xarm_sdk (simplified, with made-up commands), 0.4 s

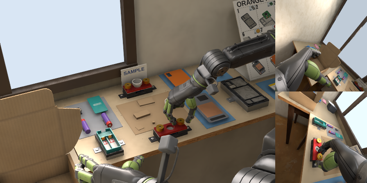R 482 -29 45, -1 -2 -100, 71 71 -2, 28, tips 16 25 124, 24 69 125, 6 69 125, -10 40 62, -22 40 55. L 275 405 290, 76 -53 -38, -60 -79 -10, 96, tips 15 12 123, 21 -106 124, 4 -106 125, -13 -107 122, -28 -104 102. Base. Camera -271 795 900, 63 -54 -56, -67 -74 -4
right.set_servo_cartesian([482.4, -29.2, 45.2, -178.9, 0.2, 135.0])
right.set_gripper_position(251)
right.move_thumb(15.5, 25.2, 123.8)
right.move_index(24.1, 68.5, 125.5)
right.move_middle(6.5, 68.6, 125.3)
right.move_ring(-9.6, 40.5, 61.9)
right.move_little(-21.6, 40.1, 54.9)
left.set_servo_cartesian([274.9, 405.0, 289.7, -166.1, -66.7, -49.9])
left.set_gripper_position(850)
left.move_thumb(15.0, 12.0, 123.1)
left.move_index(21.1, -105.7, 124.2)
left.move_middle(4.0, -106.2, 125.3)
left.move_ring(-12.6, -106.9, 121.5)
left.move_little(-28.2, -104.4, 102.2)
base.move(0.0, 0.0, 0.0)

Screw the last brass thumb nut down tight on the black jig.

right.set_servo_cartesian([482.4, -26.9, 45.6, -179.1, -0.9, 172.7])
right.set_gripper_position(254)
right.move_thumb(15.6, 24.9, 123.8)
right.move_index(24.1, 68.3, 125.3)
right.move_middle(6.5, 68.5, 125.3)
right.move_ring(-9.6, 40.4, 64.7)
right.move_little(-20.4, 38.1, 57.8)
left.set_servo_cartesian([275.0, 405.3, 289.5, -166.0, -66.7, -49.9])
base.move(0.0, -0.1, 0.0)
